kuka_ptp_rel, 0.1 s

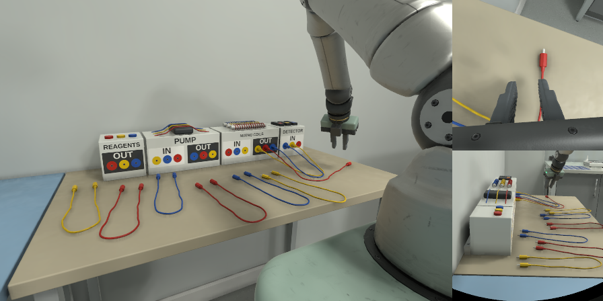R joints 10 50 -39 94 39 21 -1, 540 -432 868, 22 -44 -87, -90 -44 0, 26. Torso joints 497. Camera -57 323 1072, 87 -42 -25, -43 -90 1

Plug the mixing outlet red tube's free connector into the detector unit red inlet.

PTP_REL {A1 -0.16, A2 0.81, A3 -0.95, A4 -0.11, A5 0.39, A6 -0.08, A7 1.64}
